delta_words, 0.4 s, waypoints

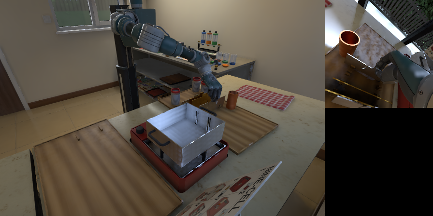R 271 435 839, -2 100 1, 55 2 -83, 0, tips 15 43 123, 23 53 125, 6 53 125, -10 40 63, -21 39 57. Base. Camera 1277, -1 50 86, 100 2 0

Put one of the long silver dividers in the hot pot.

R up 2 away 1t509546466i494474485m498475483r500500496l500500497
